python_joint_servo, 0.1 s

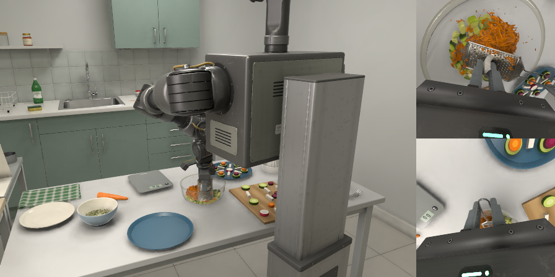R joints 84 6 -115 62 -65 4 0, 604 -124 114, 3 -2 -100, -52 -85 0, 21. L joints 80 -5 -124 88 -47 -24 59, 477 -41 64, 26 -17 -95, 81 -50 31, 13. Torso joints 826. Base. Camera -589 644 665, 80 -53 -29, -55 -83 -1
right.servo_j([1.458, 0.105, -2.002, 1.074, -1.127, 0.068, -0.002])
right.gripper.move(0.021)
left.servo_j([1.395, -0.087, -2.165, 1.535, -0.814, -0.426, 1.023])
left.gripper.move(0.013)
torso.move(0.826)
base.move(0.000, 0.000, 0.000)

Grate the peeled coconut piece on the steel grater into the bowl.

right.servo_j([1.458, 0.106, -2.003, 1.071, -1.127, 0.071, -0.005])
right.gripper.move(0.000)
left.servo_j([1.347, -0.064, -2.192, 1.588, -0.796, -0.503, 1.033])
left.gripper.move(0.000)
